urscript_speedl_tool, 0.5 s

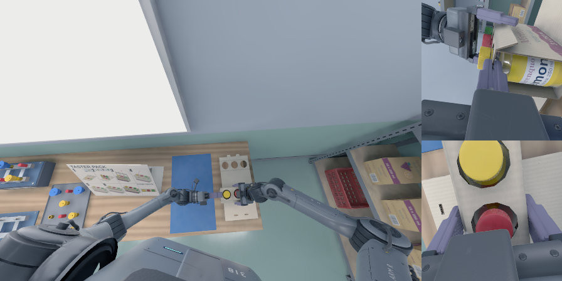R 149 873 3, -34 94 -3, -7 0 100, 84. L 53 847 1, 100 0 7, 0 100 2, 1. Base. Head 15 69. Camera 970, 0 93 36, 100 0 0

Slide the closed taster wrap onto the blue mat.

speedl(in_tool([0.000, 0.000, 0.000, -0.01, 0.00, -0.01]), a=5) # right
rq_move(82) # right
speedl(in_tool([0.001, 0.000, 0.000, 0.00, 0.01, 0.00]), a=5) # left
rq_move(216) # left
set_base([0.000, 0.000, 0.000])
set_head([0.00, 0.00])
